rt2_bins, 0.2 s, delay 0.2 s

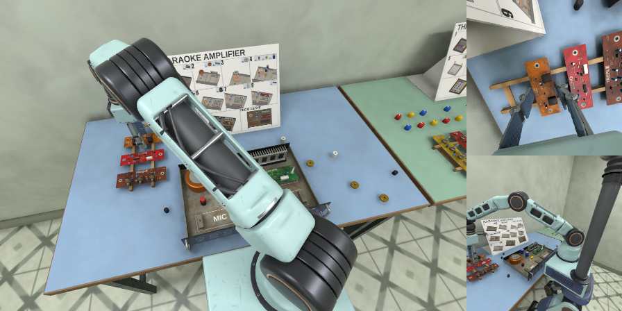R 580 344 31, 1 0 -100, -100 0 -1, 52. Base. Camera -9 120 644, 58 -12 -81, -21 -98 0

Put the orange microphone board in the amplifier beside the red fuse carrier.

0 128 128 131 128 128 128 182 128 128 128
